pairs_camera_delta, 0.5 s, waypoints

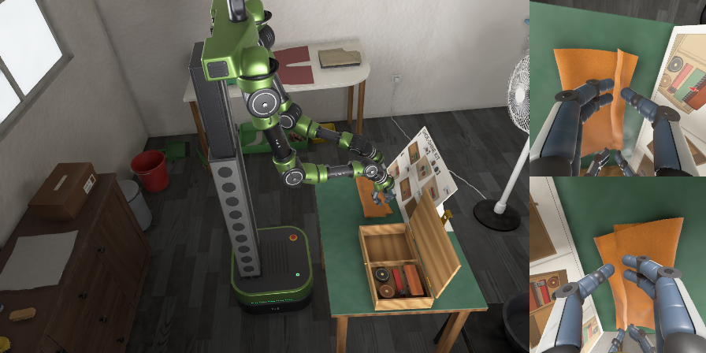R 550 114 1747, 19 72 67, -98 13 13, 10, tips 0 -13 144, 12 14 146, -12 14 146. L 547 -1 1871, 23 71 66, 97 -17 -16, 9, tips 0 13 144, 12 -13 145, -12 -13 145. Base. Camera 2151, -11 -73 -67

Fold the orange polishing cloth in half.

R: position x=-5 y=+18 z=+23 rotation rx=+0.1 ry=-1.9 rz=+2.0 grip=+7 thumb thumb_x=+0 thumb_y=-6 thumb_z=+2 index index_x=+0 index_y=+4 index_z=+2 middle middle_x=+0 middle_y=+4 middle_z=+2 | L: position x=-6 y=+24 z=+16 rotation rx=-0.3 ry=-1.2 rz=+1.3 grip=+8 thumb thumb_x=+0 thumb_y=+5 thumb_z=+2 index index_x=+0 index_y=-4 index_z=+1 middle middle_x=+0 middle_y=-4 middle_z=+1 | base forward=+0 left=+0 turn_left=+0.0
